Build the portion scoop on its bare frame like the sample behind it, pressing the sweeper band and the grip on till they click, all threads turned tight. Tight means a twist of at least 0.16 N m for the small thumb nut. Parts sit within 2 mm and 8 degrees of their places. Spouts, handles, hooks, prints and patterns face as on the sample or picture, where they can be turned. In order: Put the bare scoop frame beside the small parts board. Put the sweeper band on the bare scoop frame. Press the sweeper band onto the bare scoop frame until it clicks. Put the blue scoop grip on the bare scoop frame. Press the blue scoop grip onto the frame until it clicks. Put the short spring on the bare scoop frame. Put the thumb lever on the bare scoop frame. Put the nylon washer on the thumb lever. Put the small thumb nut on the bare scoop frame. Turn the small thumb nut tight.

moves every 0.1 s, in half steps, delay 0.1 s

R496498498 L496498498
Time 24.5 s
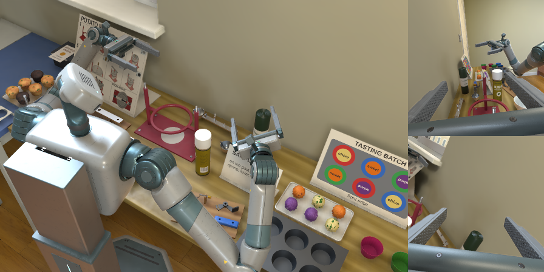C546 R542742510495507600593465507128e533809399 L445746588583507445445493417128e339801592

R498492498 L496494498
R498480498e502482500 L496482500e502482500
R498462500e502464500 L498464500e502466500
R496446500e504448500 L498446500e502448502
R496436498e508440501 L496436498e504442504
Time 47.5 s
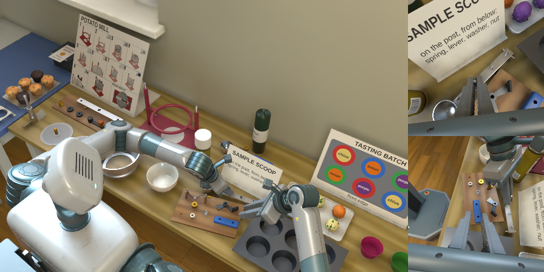C546 R534790442446578532552500586023e572776345 L525817483542587524550500413009e423768507

hold
hold
hold
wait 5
L498486500
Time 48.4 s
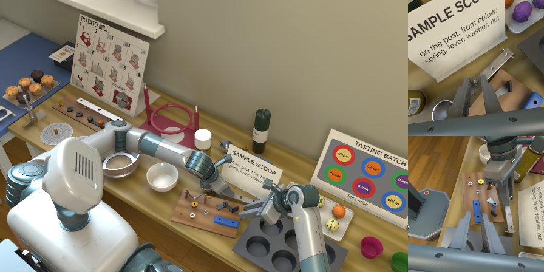C546 R534790442446578532552500586023e572776345 L526817483542587524550499413022e423768507

L498472498
L498456498
L498448498
L498438500
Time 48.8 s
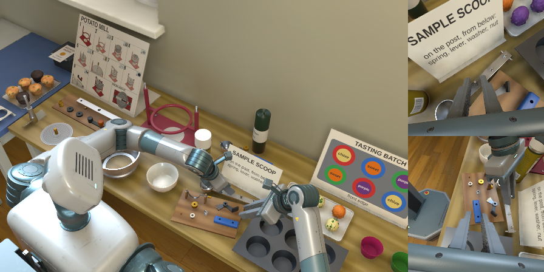C546 R534790442446578532552500586023e572776345 L526811483542587524550499413022e424765508

L498432500
L498422500
L496412500
L496398500
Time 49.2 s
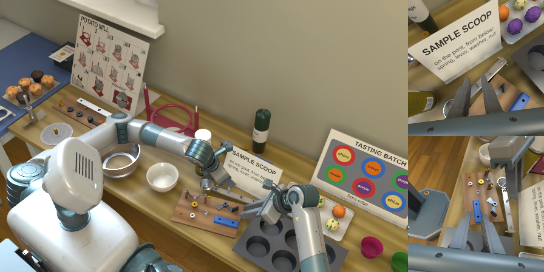C546 R534790442446578532552500586023e572776345 L526799483542587524550499413022e426758510

R496498502 L496388500e521428512
R485502511500496498500 L494382499
R472508526498494496500 L486384503502502498500
R454516546497490494500 L465390509503508494500
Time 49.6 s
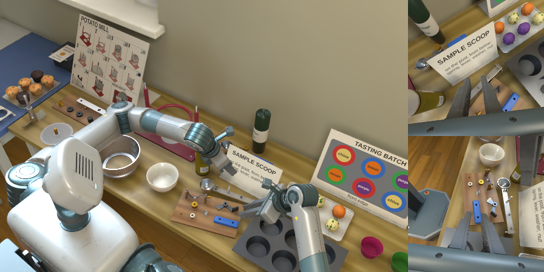C546 R532790444446578531550500587023e572776348 L525779483543587524549500413022e429746512

R438520563497486492500 L442402519503516490500
R423526577497484490500 L415428527503524486500
R414528587497482490500 L395454533504528482540
R412532589495480490500e456518633 L383480534504532480540
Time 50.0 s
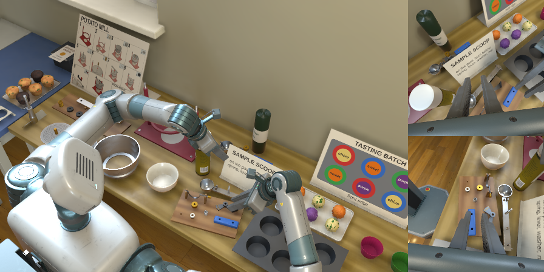C546 R521795456447581525542500591023e568779366 L513766487552583520539498408037e414741519

R414534587495480490500 L378494535504534480530
R423540579497484490500 L378502535504536480500
R434546568497486490500 L378506535504534480500
R454546546 L379508533504534480500
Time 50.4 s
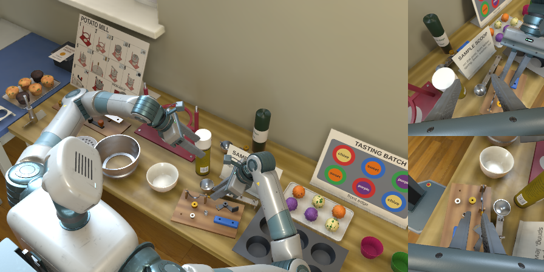C546 R507802470450585516532501595023e560781385 L492766493565576510519497402067e380747523

R472540526500494496500 L381514534506534480500
R487528509 L389528530506532480500
R496514502 L403544526504528482500
L426562522503522486500e360506443
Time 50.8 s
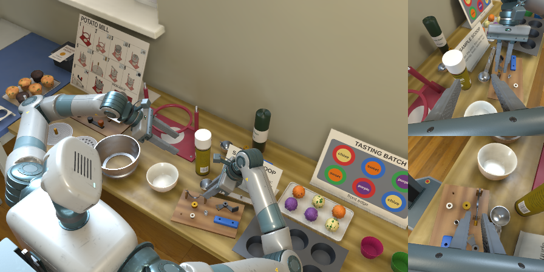C546 R503808474451586515529500596023e557783389 L473770499574568499499499400067e344751515

L448576516503516490500e402506453
L469586509
L484588503
L494576497500502500500
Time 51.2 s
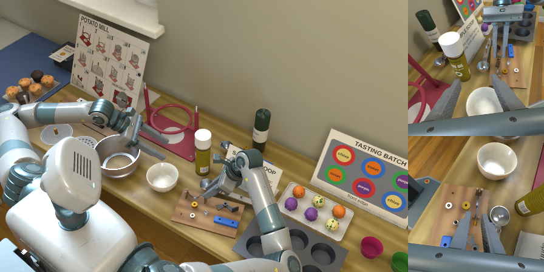C546 R504808474451586515530500596023e557783389 L466784502576564494492500400067e330753508

L498558498
L498534498
hold
hold
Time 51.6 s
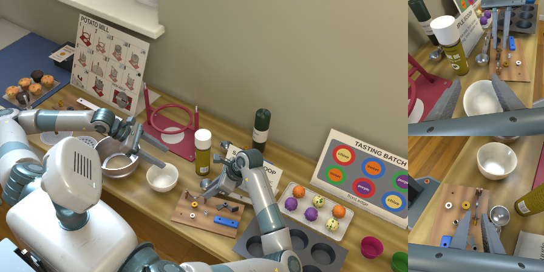C546 R504808474451586515530500596023e557783389 L465792502576564494492500400067e329755507

L500498496
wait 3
R500498496
R503498494 L503498494
L505498494
hold
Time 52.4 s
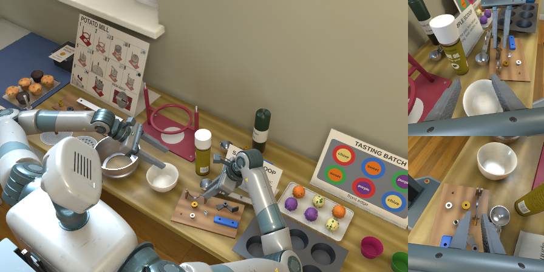C546 R504808474451586515530500596023e557783388 L466792501576564494492500400067e330756507

hold
hold
R504504498
R506510501
R506518501
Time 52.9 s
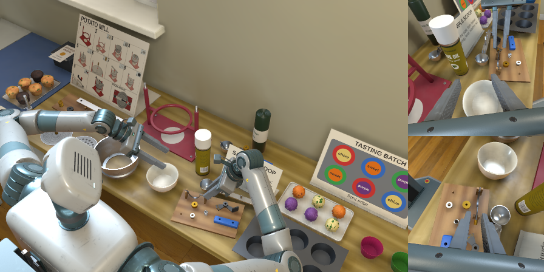C546 R504808474451586515530500596023e557783388 L466792501576564494492500400067e330756507

R502522500
R500518498
R500512496
R500506496
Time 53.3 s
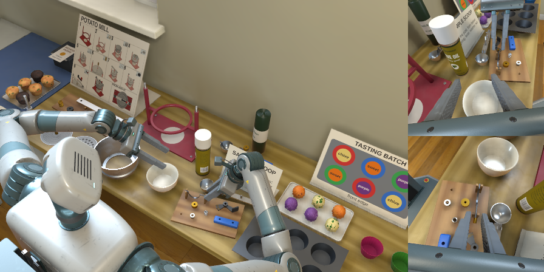C546 R505811474451586515530500596023e557785387 L466792501576564494492500400067e330756507

hold
hold
hold
R500498498500500500477
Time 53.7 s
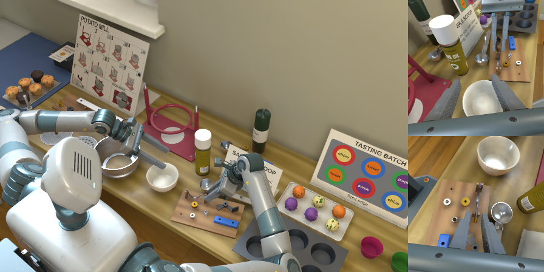C546 R505812474451586515530500596023e557785387 L466792501576564494492500400067e330756507

hold
hold
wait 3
R500482498
R500462498
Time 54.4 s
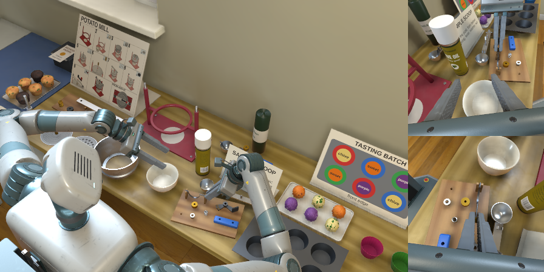C546 R505812474451586515530500596007e557785387 L466792501576564494492500400067e330756507

R498438498
R502428500
R520444518500504500500e506472527
R541474538500510500500e500482524
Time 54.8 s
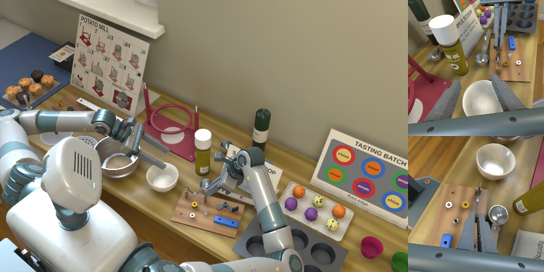C546 R505802475451586515530500595007e559780391 L466792501576564494492500400067e330756507

R554512551500514500500
R556536553500516500500
R544544542502514500500
R530540525502510498500
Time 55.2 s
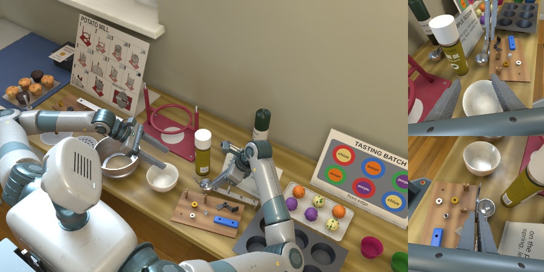C546 R513804483452586518537501593007e558779393 L466792501576564494492500400067e330756507

R515526511
hold
hold
hold
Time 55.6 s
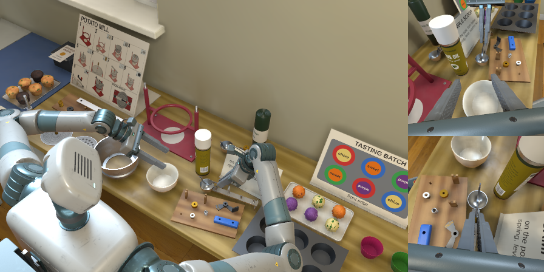C546 R516809486453586520540500592007e557780393 L466792501576564494492500400067e330756507

L500498498
hold
R498500496
hold
R498502496500500502500
R500504496
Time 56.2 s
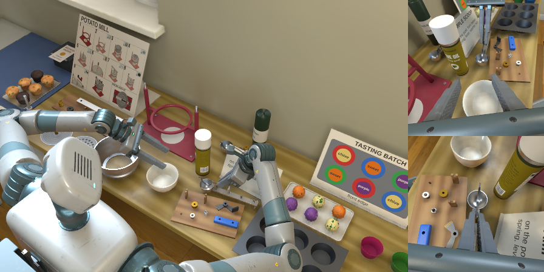C546 R516809486453586520540500592007e557780393 L466792501576564494492500400067e330756507

R500508496
R500512496
R500518496
R500524498
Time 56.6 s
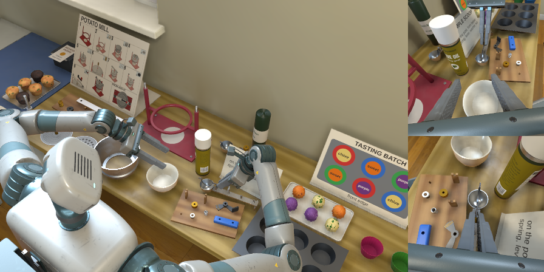C546 R516811486453586520540500592007e557781392 L466792501576564494492500400067e330756507

R500524498
R500518498
R500510498
hold
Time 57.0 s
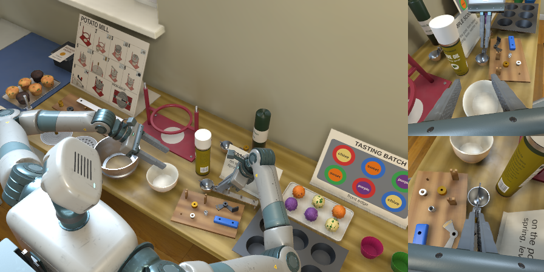C546 R516815486452586520540501592007e556783391 L466792501576564494492500400067e330756507

hold
hold
hold
R500498496500500498510
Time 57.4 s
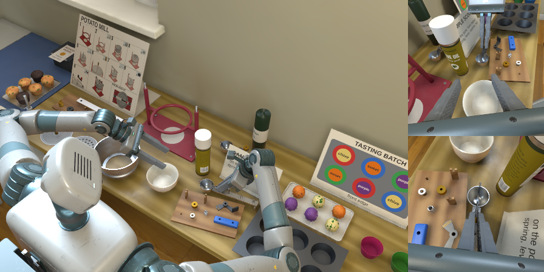C546 R516815486452586520540500592007e556783391 L466792501576564494492500400067e330756507

R500498496500500498509
hold
R500498498
hold
